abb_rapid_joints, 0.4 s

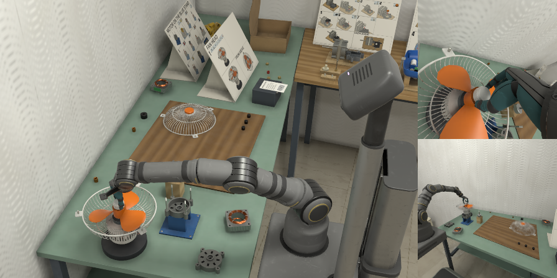R joints -35 49 -38 60 -4 59 64, 636 68 184, 0 2 -100, 66 -76 -1, 17, tips 13 18 105, 13 58 105, 5 37 53. Torso joints 533. Base. Camera 58 1155 1297, 21 -78 -59, -97 -25 -1
MoveAbsJ [-35.0,49.4,-37.7,59.8,-4.1,58.7,63.8], vmax, fine, tool0;
g_MoveTo 17.0;
Set_thumb [13.1,18.2,104.5];
Set_index [12.6,58.1,105.2];
Set_middle [5.3,37.4,53.2];
Set_torso [533.0];
Set_base [0.0,0.0,0.0];

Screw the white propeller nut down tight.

MoveAbsJ [-33.8,55.9,-39.8,48.8,-3.0,70.5,74.1], vmax, fine, tool0;
g_MoveTo 19.4;
Set_thumb [14.1,16.5,104.5];
Set_index [12.3,61.8,105.4];
Set_middle [5.3,36.4,54.2];
Set_base [0.0,0.1,0.0];
